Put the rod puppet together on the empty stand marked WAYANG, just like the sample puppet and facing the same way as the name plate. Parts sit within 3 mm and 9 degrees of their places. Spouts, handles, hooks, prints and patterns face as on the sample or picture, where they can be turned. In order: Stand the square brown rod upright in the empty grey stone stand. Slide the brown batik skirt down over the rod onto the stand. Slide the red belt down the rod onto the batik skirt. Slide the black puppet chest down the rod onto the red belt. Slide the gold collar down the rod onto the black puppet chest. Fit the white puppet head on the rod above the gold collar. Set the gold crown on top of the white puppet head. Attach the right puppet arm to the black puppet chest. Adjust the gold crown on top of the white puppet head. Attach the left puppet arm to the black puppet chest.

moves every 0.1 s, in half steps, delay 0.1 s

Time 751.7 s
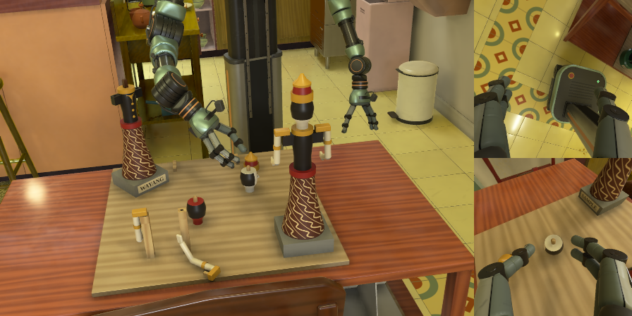C528 R490658559568569476467500406056t500463645i512536646m488536646e440601651 L604722725497595469414481453126t500575645i512426647m488426647e585597774

R522548494
R522546494
R517536497
R512528497
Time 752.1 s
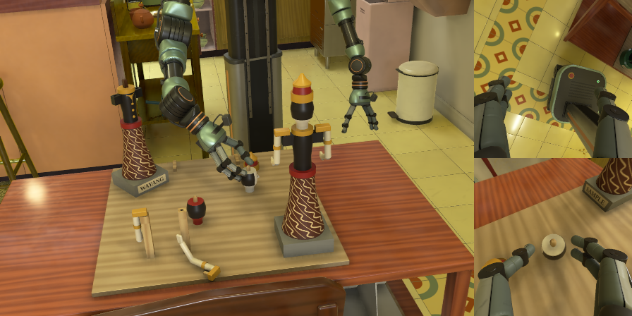C528 R494668558568569476467500406056t500463645i512536646m488536646e447602647 L604722725497595469414481453126t500575645i512426647m488426647e585597774

R509522499
R504512500
hold
hold
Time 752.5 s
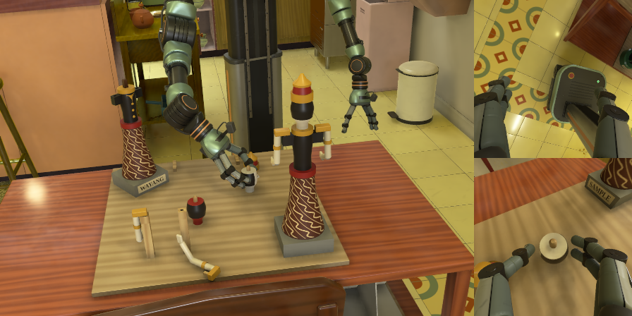C528 R495672557568569476467500406056t500463645i512536646m488536646e451601645 L604722725497595469414481453126t500575645i512426647m488426647e585597774

hold
Rt500505500i500495500m500495500
hold
Rt500505500
Rt500505500i500495500m500495500
Rt500505500i500495500m500495500
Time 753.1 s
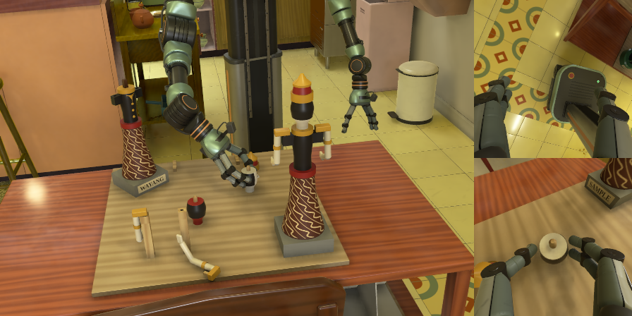C528 R495672557568569476466500406048t500467645i512532646m488532646e451601645 L604722725497595469414481453126t500575645i512426647m488426647e585597774

Rt500505500i500495500
Rt500505500i500495500m500496500
Rt500499500i500499500m500501500
Rt500512497i500491498m500491498
Rt500525491i500482495m500482495
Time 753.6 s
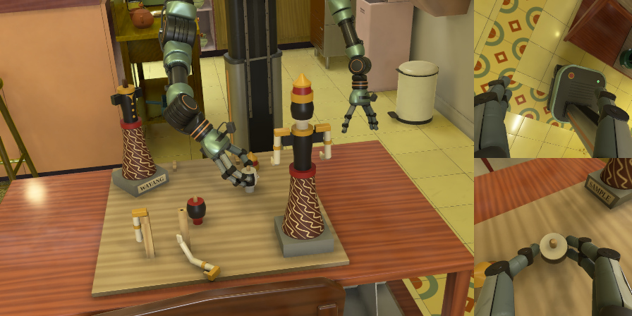C528 R495672557568569476466500406040t500471646i512528647m488529647e451601645 L604722725497595469414481453126t500575645i512426647m488426647e585597774

Rt500534485i500475491m500474491
hold
Ri500474491m500473491
hold
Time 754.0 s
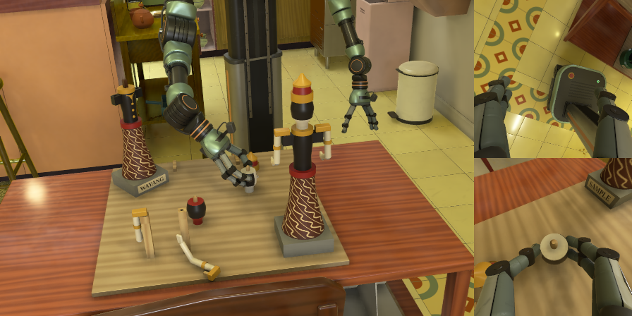C528 R495672557568569476466500406036t500474645i512526646m488528646e451601645 L604722725497595469414481453126t500575645i512426647m488426647e585597774

hold
R501482502
R497464499
R484448486499508503500
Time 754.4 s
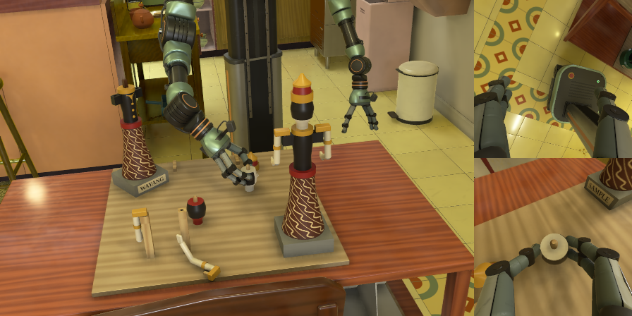C528 R495670557568569476466500406036t500474645i512526646m488528646e450601645 L604722725497595469414481453126t500575645i512426647m488426647e585597774

R468440470501516506500
R456432454501524506500
R447426443501530506500
R444422438500534504500
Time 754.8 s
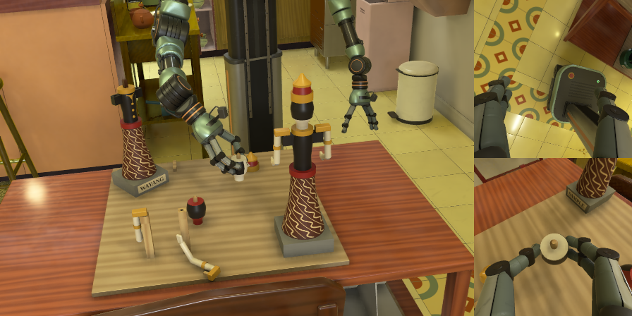C528 R488658550562572468455499411036t500474645i512526646m488528646e445600646 L604722725497595469414481453126t500575645i512426647m488426647e585597774

R445420437500534504500
R447418439499534503500
R449418442498534501500
R450416444498534501500
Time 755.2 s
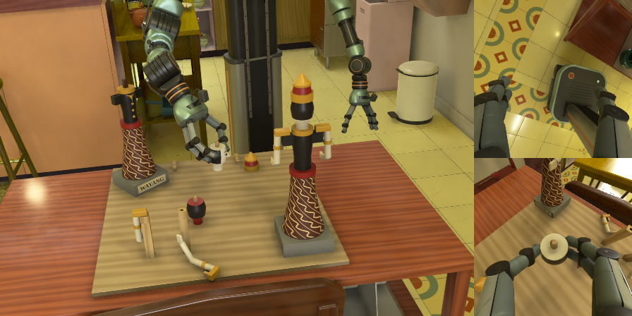C528 R477642537550574455435498424036t500474645i512526646m488528646e439596643 L604722725497595469414481453126t500575645i512426647m488426647e585597774

R450412444496534500500
R452414447496534500500
R450410448495534499500
R450412453496532498500
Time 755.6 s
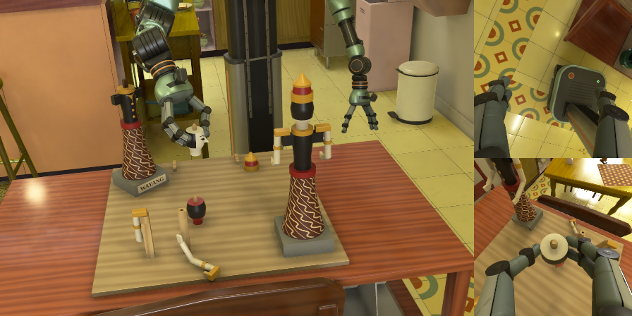C528 R468627526539573444421497439036t500474645i512526646m488528646e436591638 L604722725497595469414481453126t500575645i512426647m488426647e585597774

R449410454496532498500
R448408457498532497500
R447408459497532495500
R451416466497530495500
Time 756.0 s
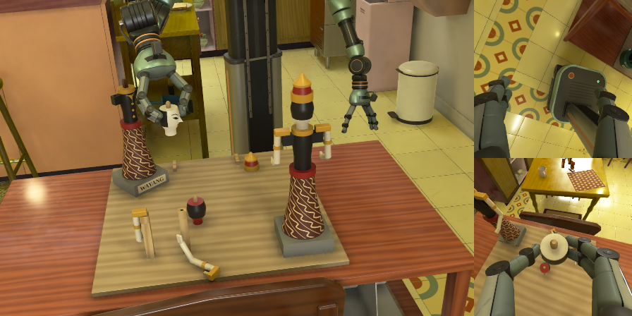C528 R455606515526571434408498462036t500474645i512526646m488528646e434584632 L604722725497595469414481453126t500575645i512426647m488426647e585597774

R453422472498528497500
R465440481499520498500
R478460490499514498500
R489480497
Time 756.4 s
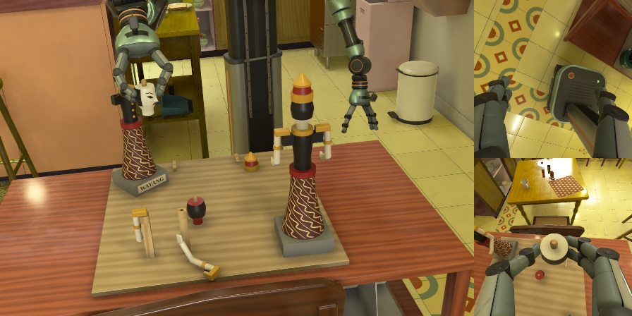C528 R447593510516570430402500478036t500474645i512526646m488528646e434577626 L604722725497595469414481453126t500575645i512426647m488426647e585597774

hold
hold
hold
B498503498
B492511491
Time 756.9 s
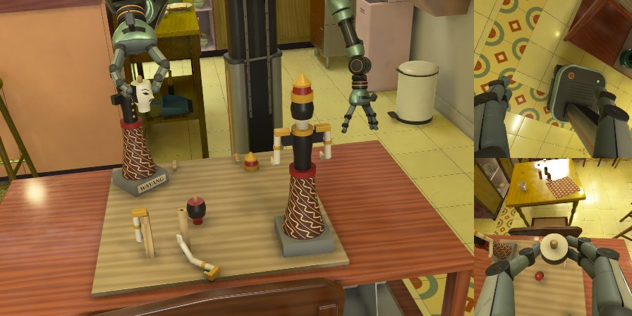C528 R446591509515569430402500480036t500474645i512526646m488528646e434576626 L604722725497595469414481453126t500575645i512426647m488426647e585597774

B483523481
B475536471
B469546463
B466551459
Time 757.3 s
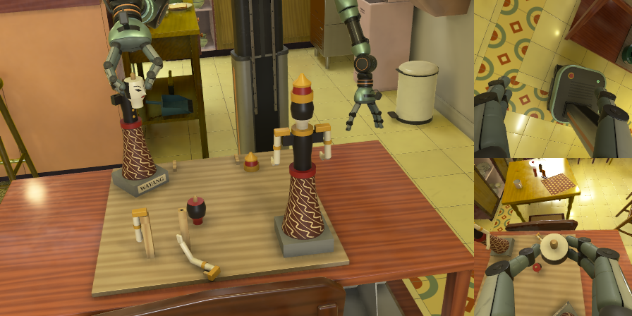C528 R440593519512570429401501484036t500474645i512526646m488528646e435577638 L609722728496595469412482456126t500575645i512426647m488426647e593596779

B465553457
B467550460
B471544465
B477535472
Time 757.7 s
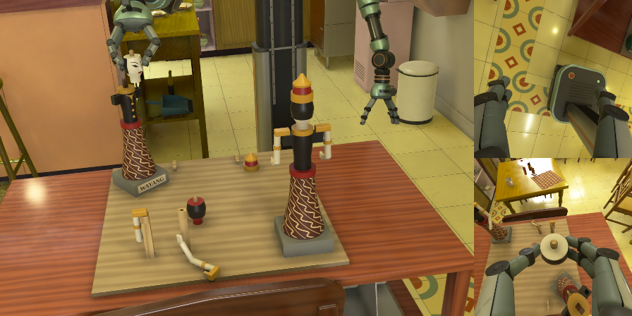C528 R435591552503569428400500496036t500474645i512526646m488528646e441576668 L626722738492595469407481467126t500575645i512426647m488426647e615597789

B484523480
B493510490
hold
hold
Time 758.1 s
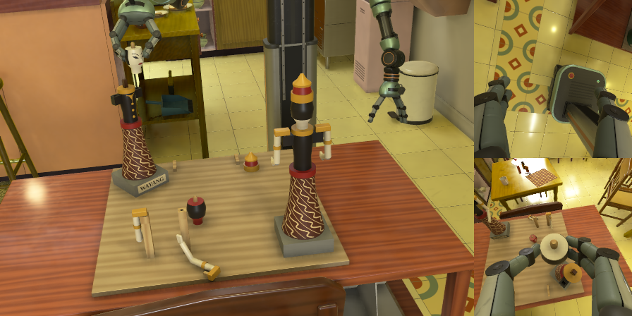C528 R433590568498569428400500502036t500474645i512526646m488528646e446576683 L635722742489595470406481473126t500575645i512426647m488426647e627597794

hold
hold
hold
hold
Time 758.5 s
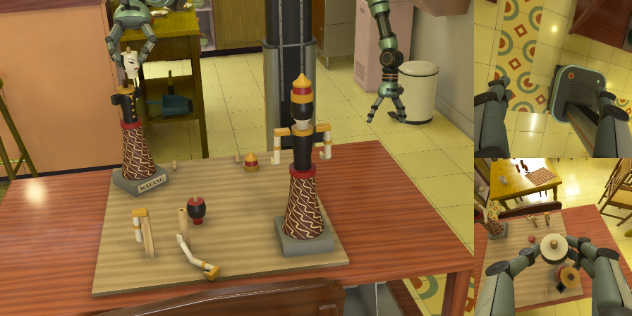C528 R431592565499570428400500502036t500474645i512526646m488528646e446576682 L634722740490595470405482473126t500575645i512426647m488426647e626597793

hold
hold
Rt500530487i500473490m500472490
hold
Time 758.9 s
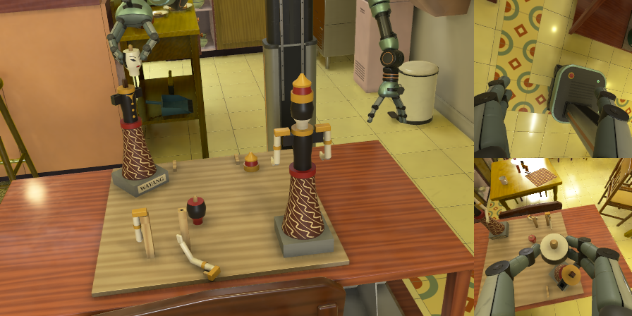C528 R432591566498569428400500502036t500474645i512526646m488528646e446576682 L634722741490595470406481473126t500575645i512426647m488426647e627597793

hold
hold
hold
hold
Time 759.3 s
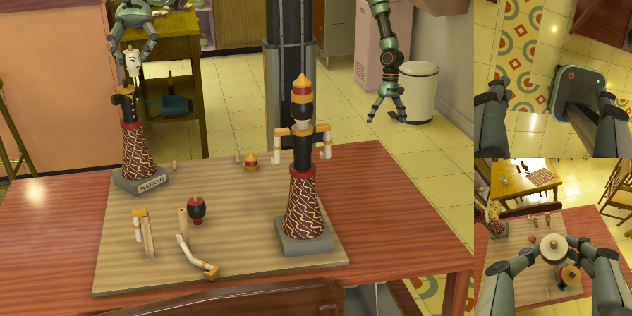C528 R431591566499569428400500502036t500474645i512526646m488528646e446576682 L634722741490595470406481473126t500575645i512426647m488426647e627597793

hold
R492500510
R485500521
R472502535500498500500
R464504545
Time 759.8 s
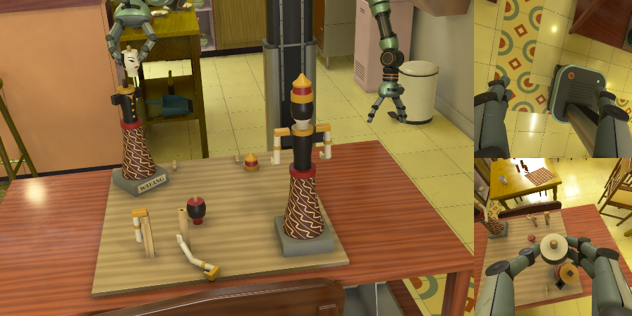C528 R430592567498569428400500502036t500474645i512526646m488528646e444577684 L634722741490595470406481473126t500575645i512426647m488426647e627597793

R465508542500498500500
R474510530
R487512517
R495514508
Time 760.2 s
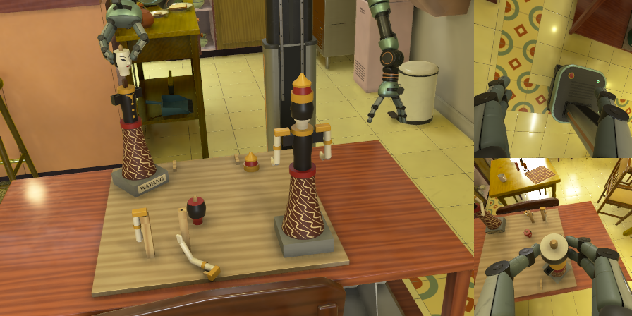C528 R423594575499569428400500501036t500474645i512526646m488528646e436576692 L634722741490595470406481473126t500575645i512426647m488426647e627597793

R500510504
hold
hold
hold
